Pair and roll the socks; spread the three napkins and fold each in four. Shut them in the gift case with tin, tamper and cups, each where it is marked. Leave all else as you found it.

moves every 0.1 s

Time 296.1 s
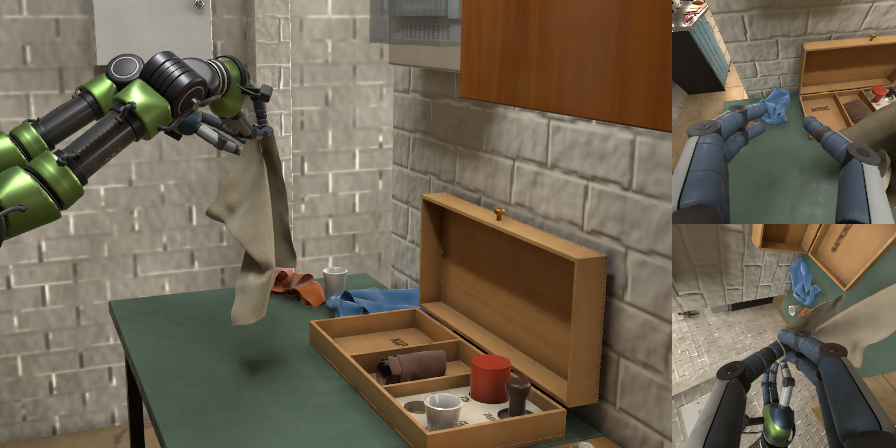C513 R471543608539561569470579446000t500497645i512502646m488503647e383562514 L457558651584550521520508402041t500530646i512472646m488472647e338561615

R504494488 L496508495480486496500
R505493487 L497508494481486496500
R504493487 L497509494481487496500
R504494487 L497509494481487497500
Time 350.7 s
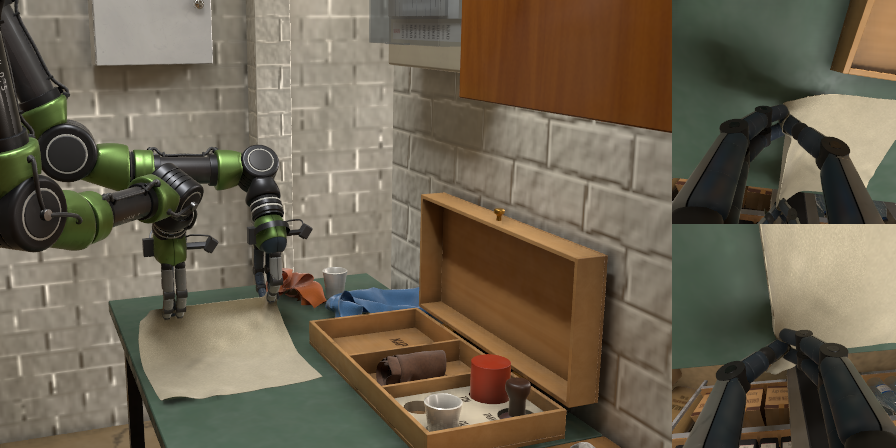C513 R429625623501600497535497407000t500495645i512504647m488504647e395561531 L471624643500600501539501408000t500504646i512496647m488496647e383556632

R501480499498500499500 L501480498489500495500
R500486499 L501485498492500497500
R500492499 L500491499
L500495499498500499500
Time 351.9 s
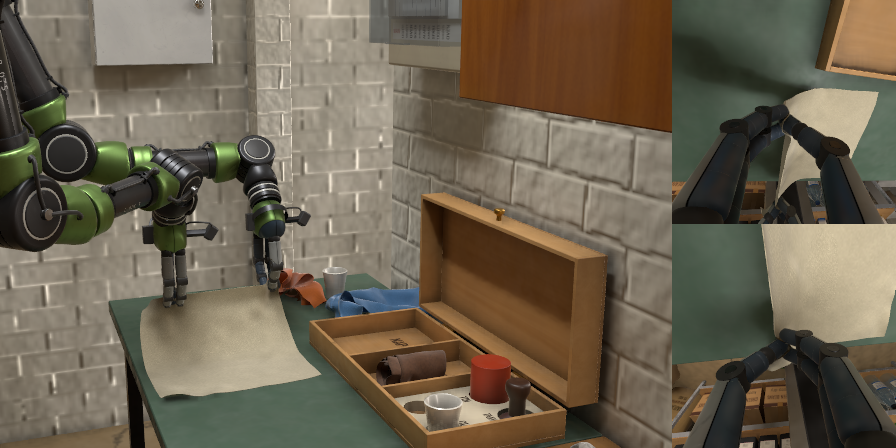C513 R429620622502600495535495407000t500495645i512504647m488504647e395561531 L471619642503600492539491408000t500504646i512496647m488496647e382556634

Re501513501 Le500513500
Re501517502 Le500517500
R500498499e501520502 L499498499e500520500
Re501522503 Le501523500
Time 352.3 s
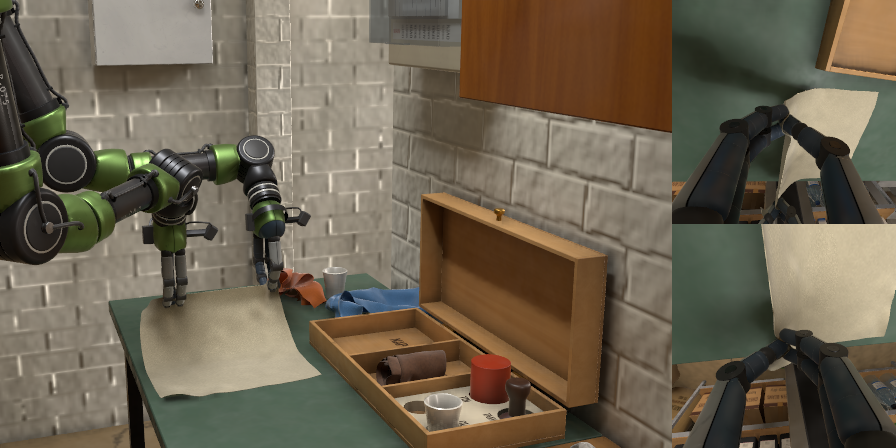C513 R429620622502600495535495407000t500495645i512504647m488504647e395566531 L471619642504600492539491408000t500504646i512496647m488496647e381561634

Re502524503 Le502524501
R499499500e502525504 Le502524501
Re502524504 Le503524501
Re502522505 Le503522501
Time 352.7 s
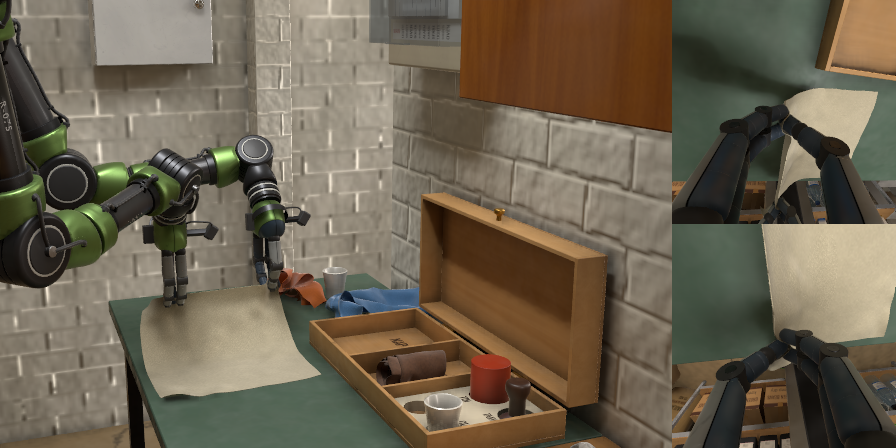C513 R429620622502600495535495407000t500495645i512504647m488504647e396575532 L471619642504600492539491408000t500504646i512496647m488496647e381570634

R499500499e502519504 L499500499e503518501
Re502515504 Le503514501
hold
hold
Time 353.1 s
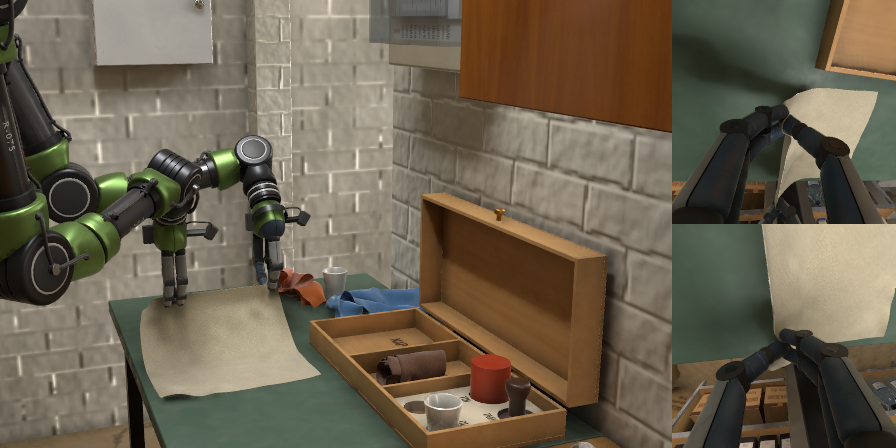C513 R429620622502600495535495407000t500495645i512504647m488504647e396580533 L471619642503600492539491408000t500504646i512496647m488496647e381575634

hold
hold
R498502503498500499500 L499502503497500499500
R497505507497500499500 L498505507494500498500
R496508513495499498500 L496509513490500496500
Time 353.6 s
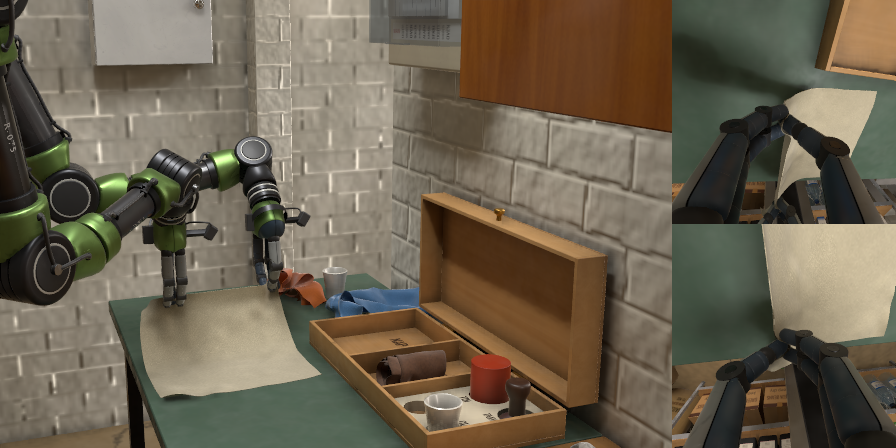C513 R429621623502600494535493407000t500495645i512504647m488504647e397580534 L471620643504599489538488408000t500504646i512496647m488496647e382575635

R495511518493499497500 L495512516487501494500
R494512521492500497500 L495514518485501493500
R493514521492500497500 L495514518484501493500
R493514520492500497500 L495514518484501493500
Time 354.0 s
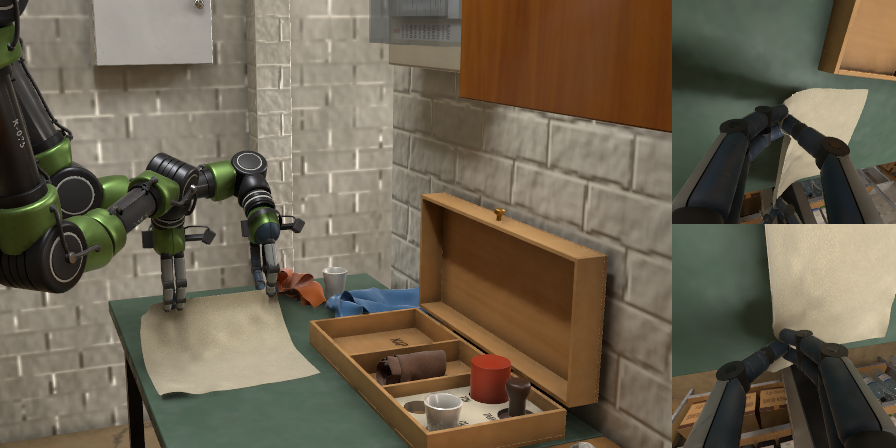C513 R427625630505599485535484408000t500495645i512504647m488504647e399578542 L470625649511596473536470411000t500503646i512496647m488496647e381575639

R493514520492500496500 L495515518484501494500
R493513520492500496500 L495515517485501494500
R494514520492500496500 L495515517485501494500
R495516517492500497500 L495517514484501494500
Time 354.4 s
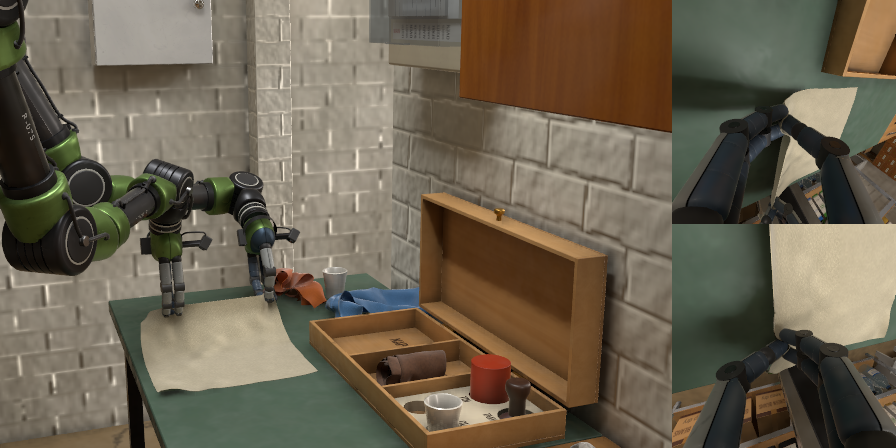C513 R425630637509596475535473410000t500495645i512504647m488504647e400575552 L468630654517588455532452418000t500503646i512496647m488496647e383572645

R496519513492500497500 L497519511484501494500
R497521507 L498522506489500495500e517488522
R498522501 L499522502494500497500
R499519498 L499519498
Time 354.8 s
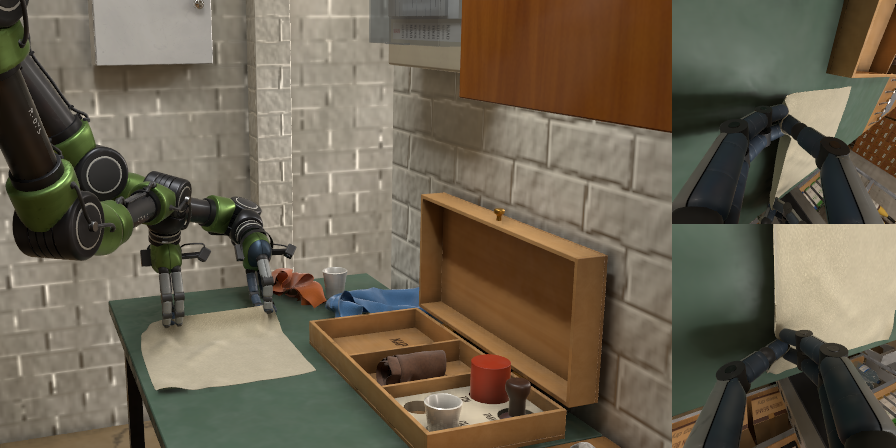C513 R425637640512594468534466412000t500496645i512504647m488504647e401573559 L468637657521579442528439426000t500503645i512496647m488496647e389568653

R500514497 L499515497
R500508497
hold
hold
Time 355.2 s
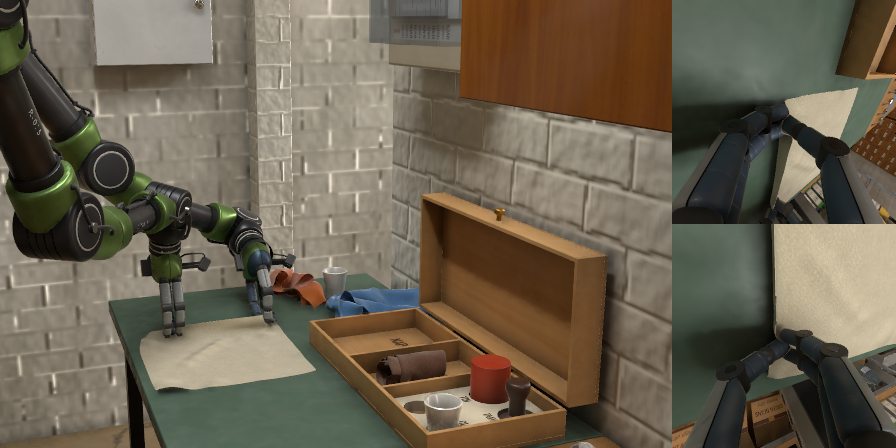C513 R425641640512594468534466412000t500496645i512504647m488504647e401573559 L468641657522579442528438427000t500503645i512496647m488496647e391567655

R499500499
L500499499
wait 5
L500499498
hold
hold
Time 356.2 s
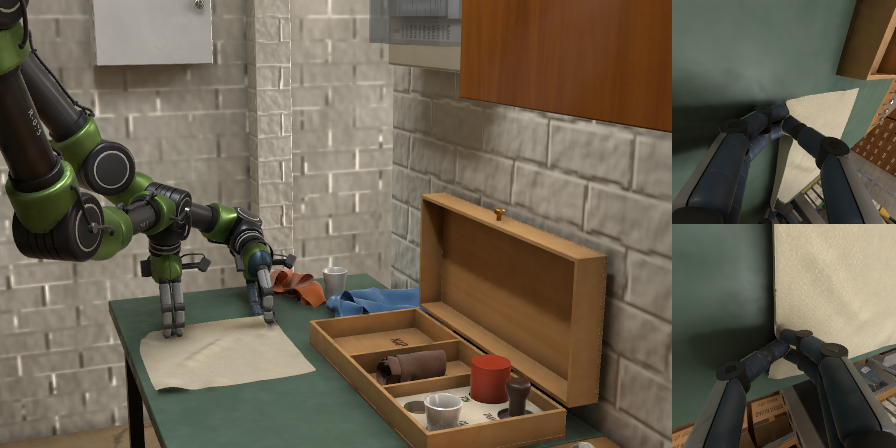C513 R425641640512594468534466412000t500496645i512504647m488504647e401573559 L468641657521579442528438426000t500503645i512496647m488496647e391566655

L500499499
hold
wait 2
R499501500t500520488i500484491m500483491 L498501500502500500500t500479487i500519490m500517491
R498502502502500500500t500506495i500496496m500496496 L497502500504500501500t500494494i500505495m500504496
